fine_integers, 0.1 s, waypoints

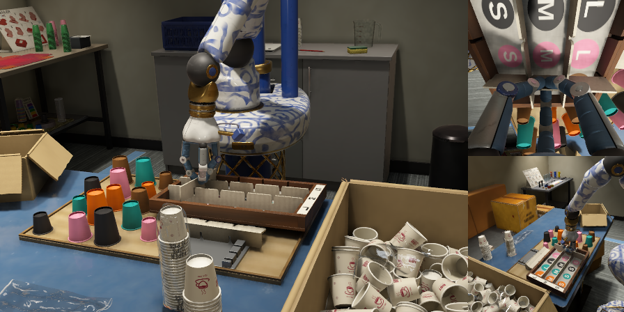R 446 -34 74, 7 -7 -99, 72 -69 10, 2, tips 0 -9 146, 7 2 146, -9 5 147. Base. Camera 1575 227 546, -93 -15 -34, -14 99 -4
44593,-3381,7365,27991,11965,570,177,0,-934,14556,654,218,14556,-909,509,14652,0,0,0

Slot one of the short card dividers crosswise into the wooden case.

44789,-3369,6578,27923,12030,478,0,0,-559,14369,-14,127,14193,-75,60,14231,22,0,-1
